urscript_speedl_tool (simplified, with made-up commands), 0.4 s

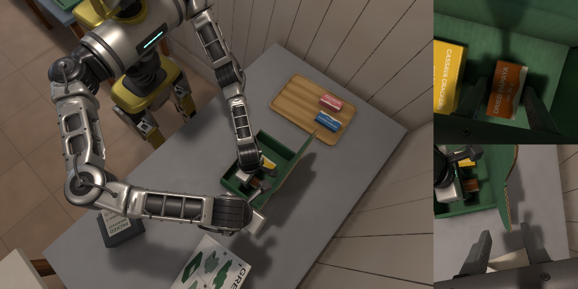R 95 683 78, 36 93 11, 76 -23 -61, 42. L 129 906 228, 16 98 -13, -62 0 -78, 52. Base. Camera 926, 0 92 38, 100 0 0

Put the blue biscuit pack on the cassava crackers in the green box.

right: speedl(in_tool([0.000, 0.000, 0.000, 0.00, 0.00, 0.00]), a=5)
right: rq_move(157)
left: speedl(in_tool([0.040, -0.020, -0.181, 0.00, 0.00, 0.00]), a=5)
left: rq_move(134)
set_base([0.000, 0.000, 0.000])
